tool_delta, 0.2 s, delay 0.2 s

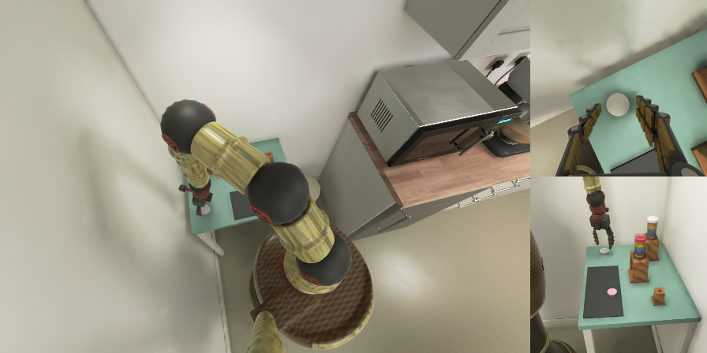R -306 1017 385, -22 98 4, 17 0 99, 71. Camera 1084, 0 88 47, 100 0 0

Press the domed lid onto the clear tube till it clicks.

R490499533500500500500
